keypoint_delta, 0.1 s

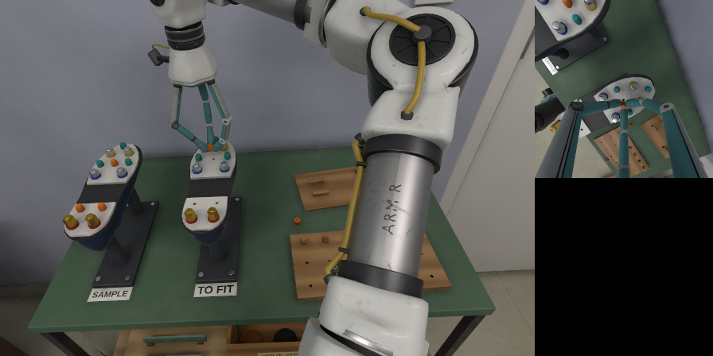R -141 390 539, 0 100 0, 84 0 54, 9, tips 0 -11 199, 9 5 199, -9 5 200. Base. Camera 590, -4 67 74, 100 6 0

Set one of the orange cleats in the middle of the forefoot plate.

R500503500508499505493499496t500507498i491495497m509493497 B500500500
